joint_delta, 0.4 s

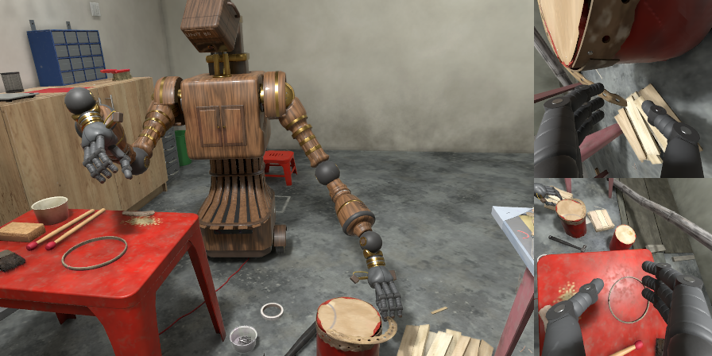R joints 59 5 82 37 -107 27, 737 -157 682, 45 51 -73, 89 -25 37, 55, tips 0 -38 145, 23 35 146, 0 35 146, -23 35 146. L joints 16 30 47 54 -22 -30, 633 572 160, 73 13 -67, -66 -10 -74, 55, tips 0 37 145, 23 -35 147, 0 -35 147, -23 -35 147. Torso joints 249. Camera 1620 318 980, -94 -9 -34, -8 100 -5

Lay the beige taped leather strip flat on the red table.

R500500500500500500499t500501500i500500500m500500500r500500500 L554490439514500456501t500501500i500500499m500500499r500500499
